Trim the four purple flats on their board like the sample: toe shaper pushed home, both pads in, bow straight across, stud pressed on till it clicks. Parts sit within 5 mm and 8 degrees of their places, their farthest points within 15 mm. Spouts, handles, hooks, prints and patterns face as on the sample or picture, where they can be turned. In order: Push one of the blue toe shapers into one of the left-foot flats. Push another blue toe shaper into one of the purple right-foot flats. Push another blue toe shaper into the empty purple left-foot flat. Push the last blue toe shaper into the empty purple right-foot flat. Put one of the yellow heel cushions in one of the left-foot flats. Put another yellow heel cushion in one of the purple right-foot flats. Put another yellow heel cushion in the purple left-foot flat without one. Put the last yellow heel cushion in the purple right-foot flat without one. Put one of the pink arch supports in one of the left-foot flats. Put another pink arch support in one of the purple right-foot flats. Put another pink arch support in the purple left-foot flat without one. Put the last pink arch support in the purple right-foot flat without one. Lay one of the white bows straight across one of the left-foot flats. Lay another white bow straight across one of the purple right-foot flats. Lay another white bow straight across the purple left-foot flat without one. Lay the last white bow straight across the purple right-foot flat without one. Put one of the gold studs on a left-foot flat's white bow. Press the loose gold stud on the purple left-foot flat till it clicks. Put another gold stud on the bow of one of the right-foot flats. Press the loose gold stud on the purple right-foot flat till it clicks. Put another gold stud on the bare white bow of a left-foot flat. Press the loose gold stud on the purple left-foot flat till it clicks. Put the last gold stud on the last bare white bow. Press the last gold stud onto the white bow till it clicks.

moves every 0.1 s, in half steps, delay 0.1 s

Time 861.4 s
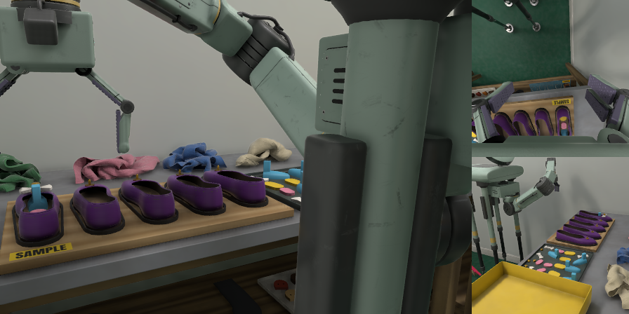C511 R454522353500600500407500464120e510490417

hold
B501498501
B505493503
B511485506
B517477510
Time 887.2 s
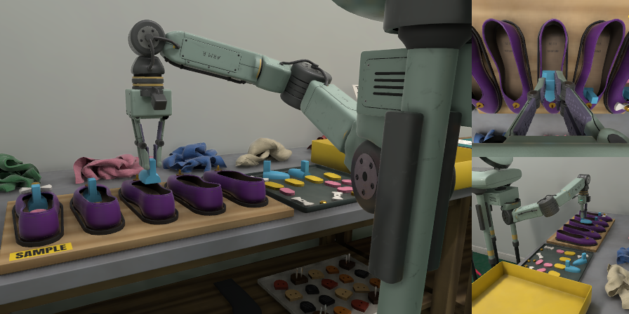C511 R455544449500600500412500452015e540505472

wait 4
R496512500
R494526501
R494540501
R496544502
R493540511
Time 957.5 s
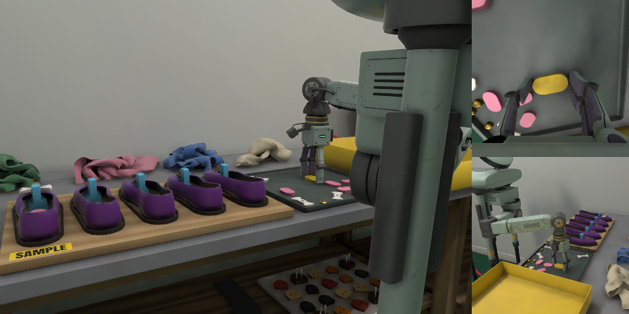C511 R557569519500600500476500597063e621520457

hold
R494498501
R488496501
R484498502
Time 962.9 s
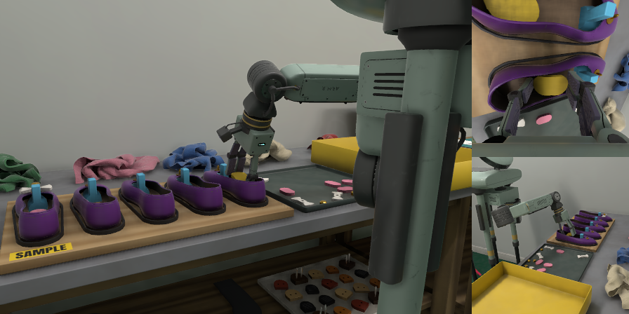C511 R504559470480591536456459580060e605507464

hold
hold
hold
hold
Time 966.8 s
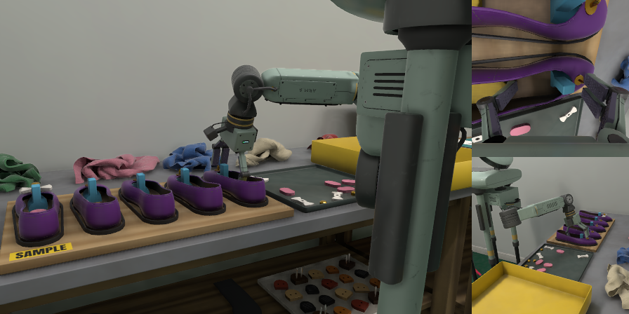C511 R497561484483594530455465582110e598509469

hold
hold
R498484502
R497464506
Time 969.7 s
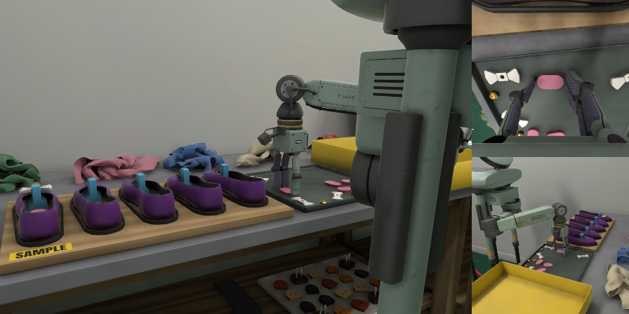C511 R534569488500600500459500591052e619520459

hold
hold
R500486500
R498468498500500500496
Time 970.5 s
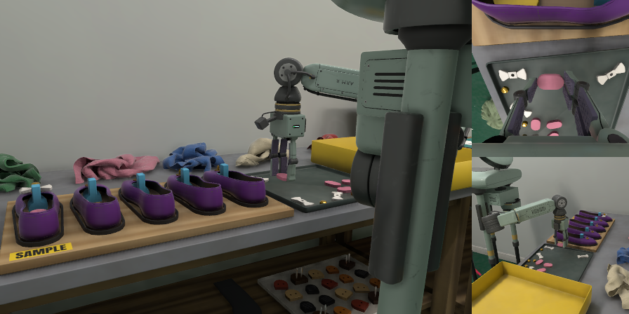C511 R529555485499600503458497591048e615512460

R420442459509498505500
R415452456511498505500
R409470452511498505500
R403484449509498505500
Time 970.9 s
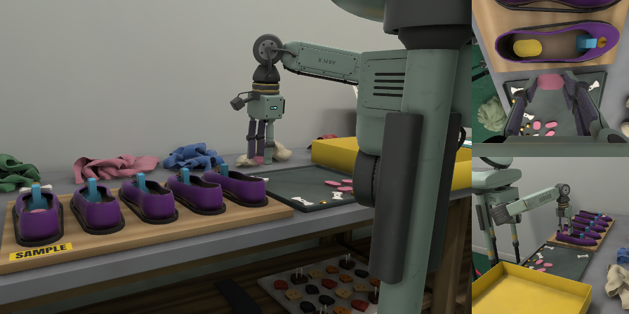C511 R512545476496599510457490590048e602502464

R401494449509498507500
R403498449509498507500e414490528
R403500449511498507500e405504533
R401502449511498505500e400498526
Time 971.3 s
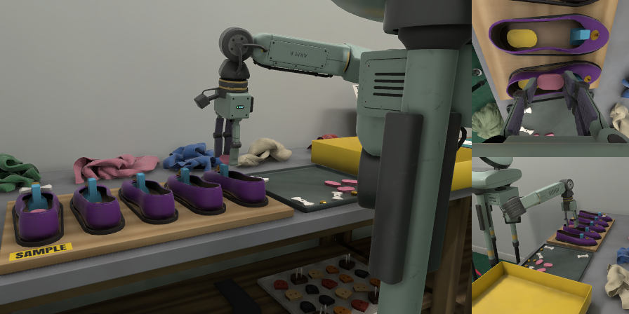C511 R491544465492598516456482588048e584499470

R401502449509496505500e393502520
R403500449509496507500e393508514
R403500451511498507500e396498504
R401500449511498507500
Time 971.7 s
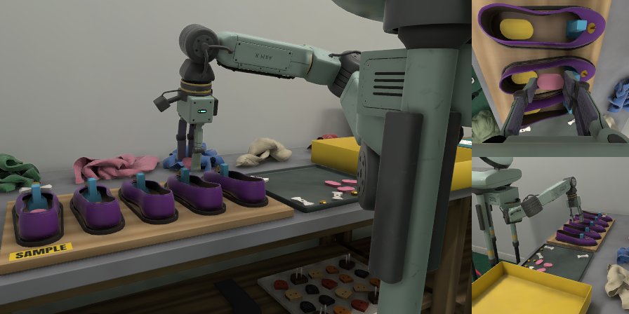C511 R471544455489597523455475586048e561499472

R401500449511498507500e392498488
R403498449509498507500e388514486
R403500449509498505500e393508478
R403500449511498505500e400494465
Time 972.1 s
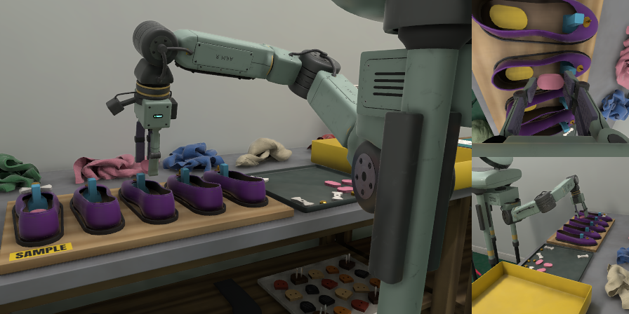C511 R450544444485595529455468583048e538499469

R405498449511496507500
R411500454509496507500
R431510470507498505500
R455520488504500504500
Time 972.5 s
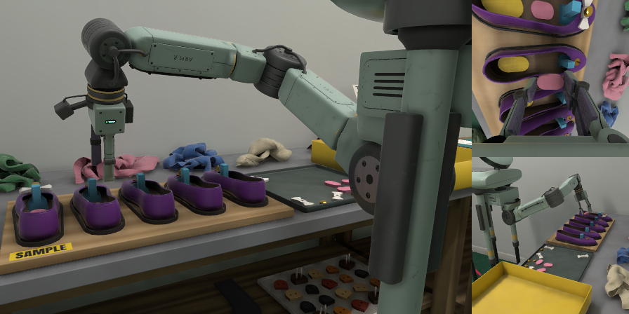C511 R432545435482592534455461580048e521498460

R478528504502500504500
R495528511
R503520510
hold
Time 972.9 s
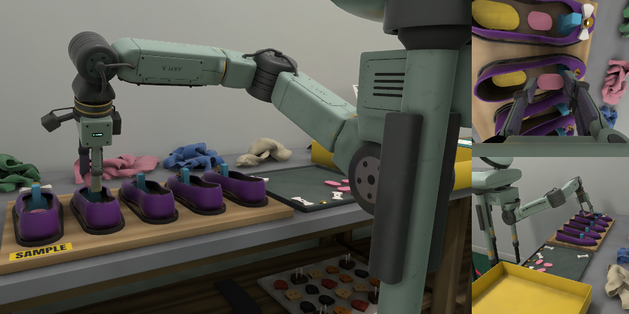C511 R430550436480591535456459580048e520500461

R500500500
hold
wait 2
R502510500
R502520498500498500500
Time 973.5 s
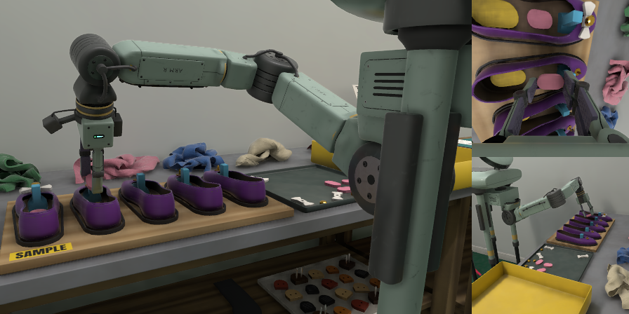C511 R430550436480591535456459580048e520500461

R500530498
R500532500
R500530500
R500524500
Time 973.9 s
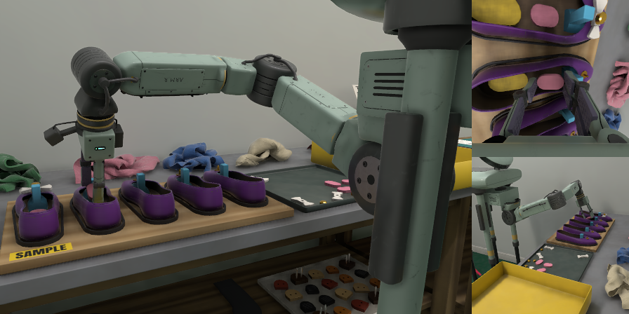C511 R430557436480591535455459579048e519503462

R500514500
R500504500500500500510
R500500500500500500505
hold
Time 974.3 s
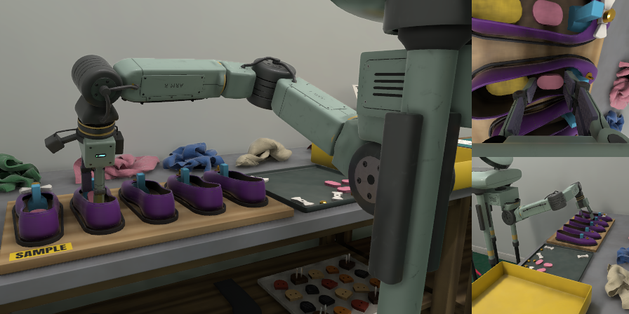C511 R430558436480591535455459580053e519503462

R500500500
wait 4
R500484500
R500468500
R500452500500496500500
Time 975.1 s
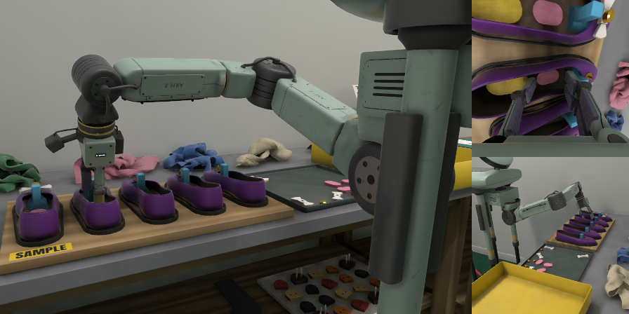C511 R430556436480591535455459579053e519502462

R500450500498490498500
R498462502496478496500
R496478504493468495460
R497490506493464493460
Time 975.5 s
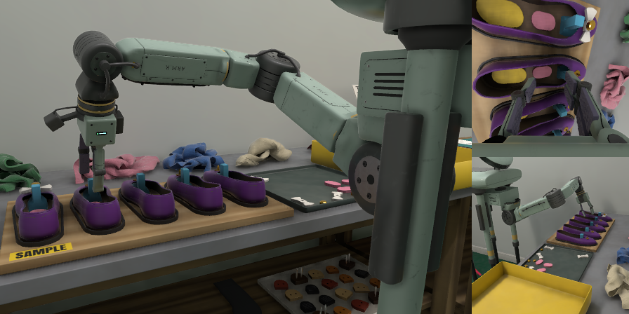C511 R430548436478592531446462575053e522500462

R496494504491462493460
R496498502491464493460
R496498504493462493460
R496498502495462492500
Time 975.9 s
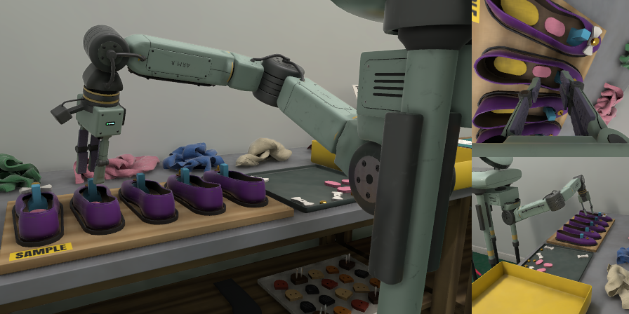C511 R429546437476595519426469560027e524504465

R496498504495462492500
R498500504495464490500
R498500504495464490500
R496500502497464490500
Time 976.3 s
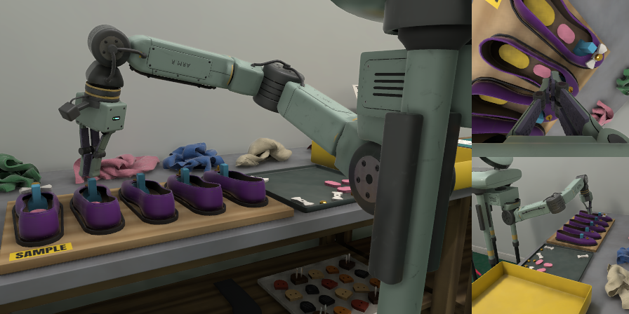C511 R429546438478597510411476539000e523507466

R496500504497462490500
R498500504497462490500
R498500504497464490500
R498502504499464490500
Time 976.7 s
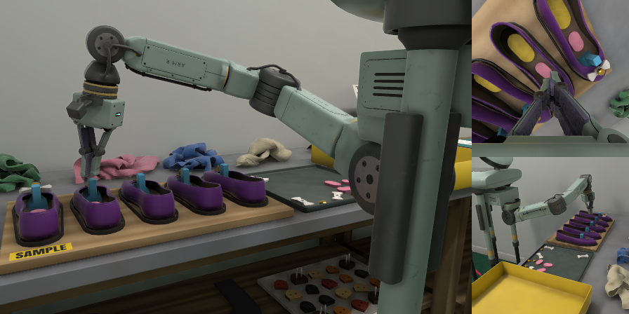C511 R428546439483599502402483514000e521509465

R496502504501464490500
R496502504501464492500
R498502504501462490500
R498502504501462490500
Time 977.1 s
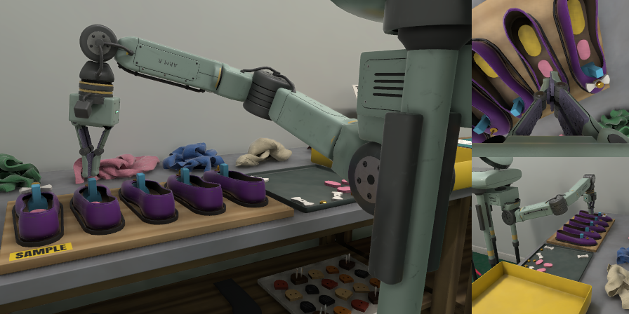C511 R427547440490599499401489488000e517510464

R496504504503464490500
R499506506503462492500
R498510504503464492500
R498516504503472494500
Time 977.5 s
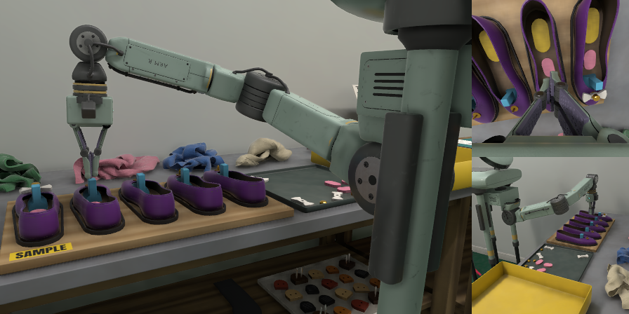C511 R427547441497600498408496462000e513511461

R498520502504482496500
R500514502502492498500e496498498
hold
R500498500500500500500
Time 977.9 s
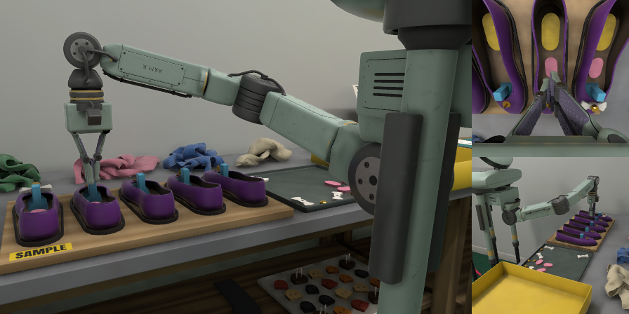C511 R427551441500600500413500451000e512511461

hold
hold
R501510494500496500500
R503522488500492500500
R503536486500490500500
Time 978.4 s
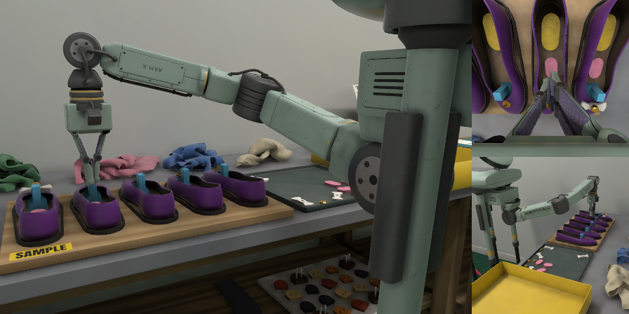C511 R427552440500600500414500450000e512512461

R503542488500492500500
R501540494
R500532498
R500522500
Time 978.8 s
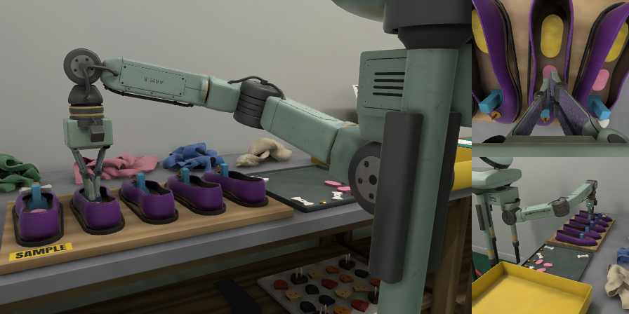C511 R427559438500600500416500446000e513516463

R500514500
hold
R500502500
R502502502500506500500
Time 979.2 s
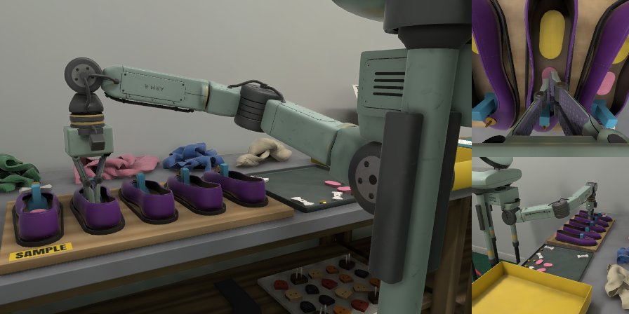C511 R428562438500600500416500446000e513517463

R506502503500514500500
R508502503500518500500
R509502505500516500500
R504502504500512500500
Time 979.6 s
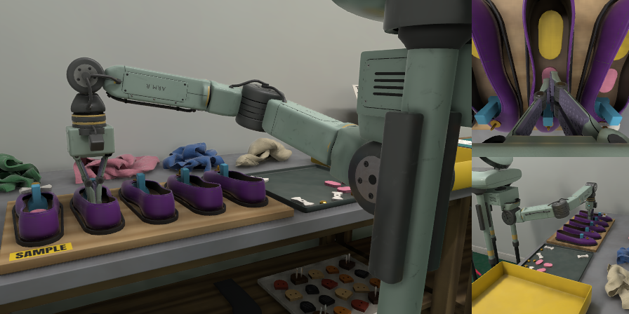C511 R429562439500600500411500454000e514516464

R502500502
R500490500
R500476500
R498460502500496500500
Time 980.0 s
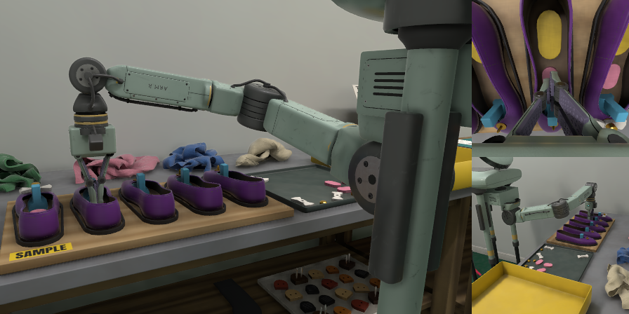C511 R429561439500600500410500457000e514515464

R495454507500494500500
R491458511500492500500
R489466511500490500500
R493482507
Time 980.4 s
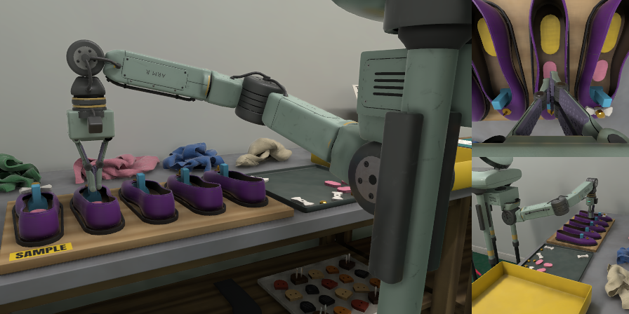C511 R428552441500600500412500453000e513511461

R496494502
hold
hold
hold
R500484500
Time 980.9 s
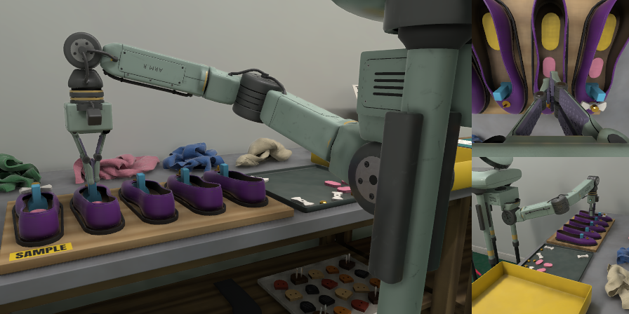C511 R427550441500600500413500451000e512511461

R504470502500500500540
R521466508500502500540
R542478518500506500540
R569490534500510500540
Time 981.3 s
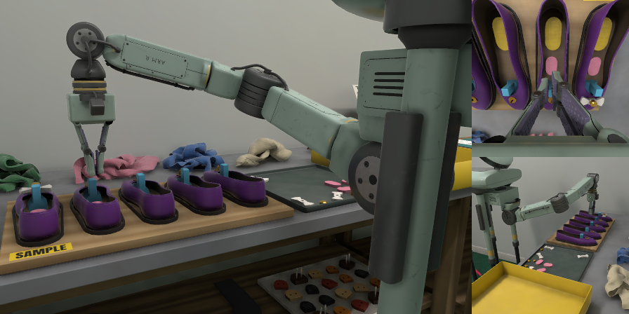C511 R431545443500600500412500453012e516508462

R590500542500512500540
R603504549500514498538
R605504548500516498500e608490538
R607504548500516498500e617476527
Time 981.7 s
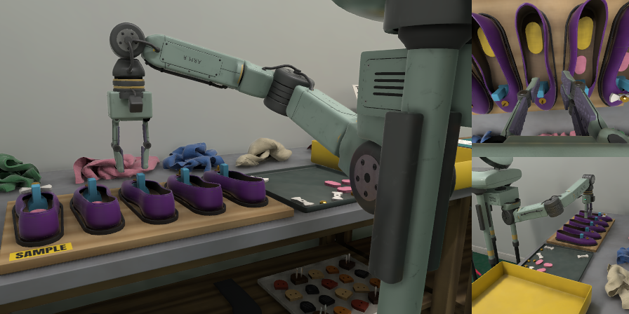C511 R451545452499600500408500461048e536508471

R611504550500516498500e618480521
R609504550498516498500
R607504550498516498500
R609504550500516498500
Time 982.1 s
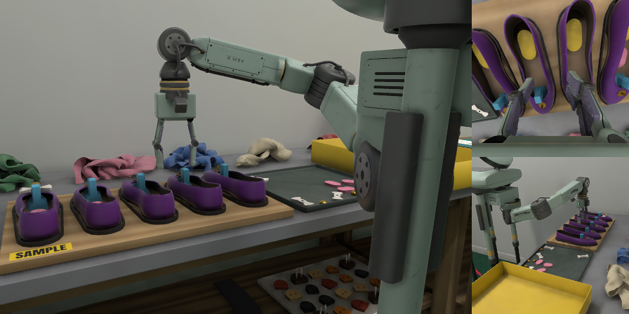C511 R473546462500600500404500472059e560506475

R607504548500514498500
R607504548500514498500
R607506548500516500500e612486473
R607506550500516500500e611484465
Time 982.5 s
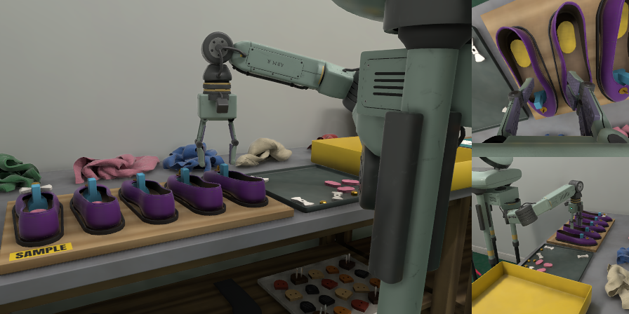C511 R495547472499600500402499483059e583508473

R609506550500516498500e603500466
R605508548498514498500e592518469
R607510550500514498500e591512461
R605510548500514500500e585490448
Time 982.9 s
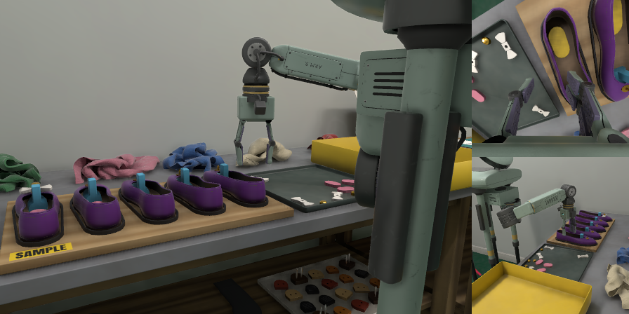C511 R517548482500600500400500493059e604509466

R605510548500516498500e581488444
R605510546500516498500e570504451
R605512546500514498500e564518456
R605512548500514500500e558514454
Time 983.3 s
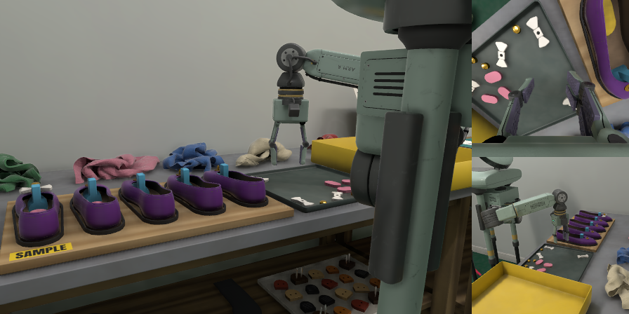C511 R539551492500600500400500504059e619509455

R607512550500516500500e553490445
R605510548500516500500e545488448
R605510546502516498500e536500458
R607512548502516498500e533512465
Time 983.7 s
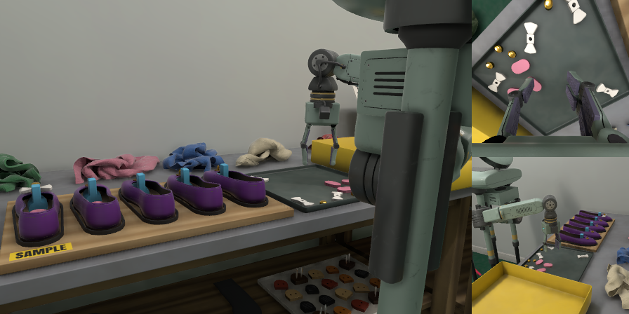C511 R561553502499600500401499515059e629509445

R603512547500514498500
R584518542500512500500
R568526538500510500500
R539532528
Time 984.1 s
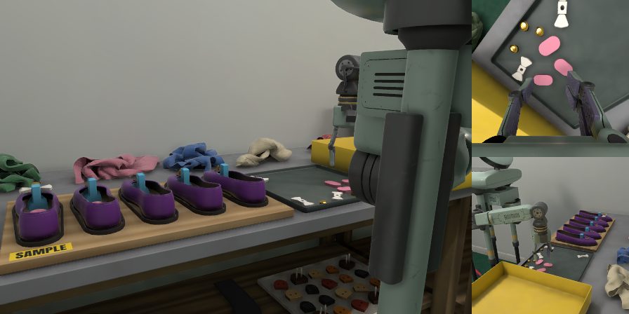C511 R580557511499600499403499524059e634513440

R518532518502502498500
R503522510
hold
hold
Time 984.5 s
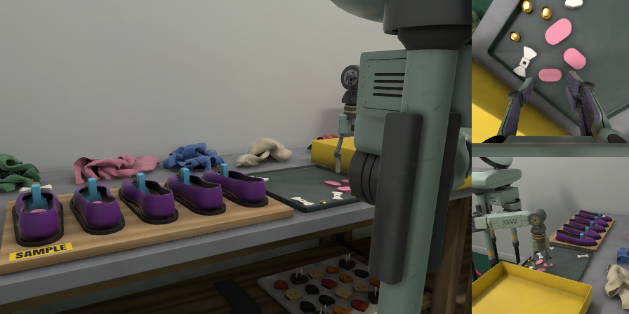C511 R582561513500600500403500525059e634515441

hold
hold
R500512500
R500522500
R500530500
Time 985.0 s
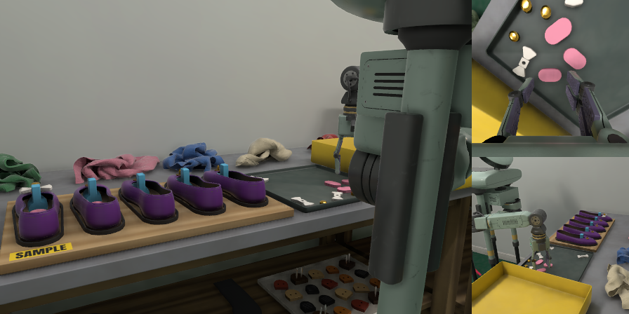C511 R582563513500600500403500525059e634516441

R500528500
R500522500
R500516500500498500486
hold
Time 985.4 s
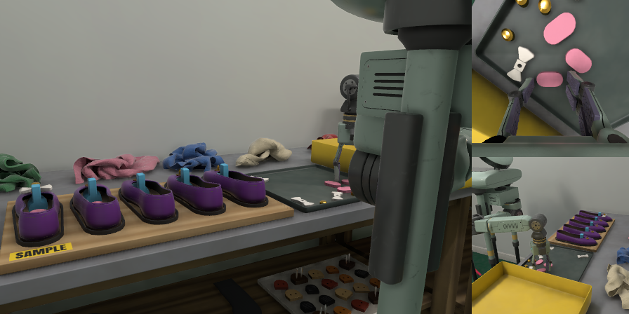C511 R582568513500600500403500524057e635518441

R500504500500500500500
hold
hold
R500486500
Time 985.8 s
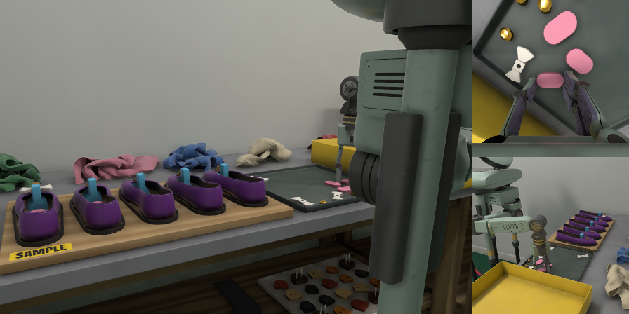C511 R582568513500600500403500524048e635519441

R498468498500500500496
R489450495500502502500
R475446486500504502500
R449456475500510504500
